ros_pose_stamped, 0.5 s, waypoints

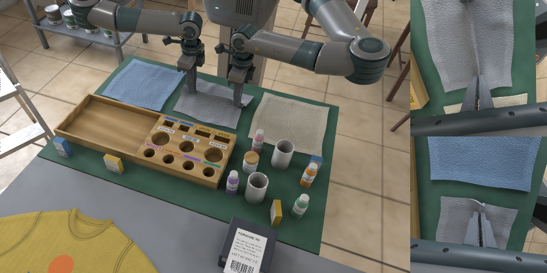R 409 -52 797, 0 0 -100, -100 0 0, 5. L 410 128 798, 0 0 -100, -100 0 0, 4. Camera 1239 329 1579, -61 -24 -76, -38 92 2
right_pose: {position: {x: 0.4086, y: -0.0518, z: 0.7970}, orientation: {x: 0.706, y: -0.708, z: -0.002, w: 0.001}}
right_gripper: {position: 0.0048}
left_pose: {position: {x: 0.4097, y: 0.1280, z: 0.7981}, orientation: {x: -0.709, y: 0.706, z: 0.001, w: 0.001}}
left_gripper: {position: 0.0043}

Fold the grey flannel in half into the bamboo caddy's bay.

right_pose: {position: {x: 0.4148, y: -0.0567, z: 0.8559}, orientation: {x: 0.706, y: -0.708, z: -0.001, w: 0.003}}
right_gripper: {position: 0.0047}
left_pose: {position: {x: 0.4164, y: 0.1235, z: 0.8562}, orientation: {x: -0.709, y: 0.706, z: 0.000, w: 0.000}}
left_gripper: {position: 0.0047}
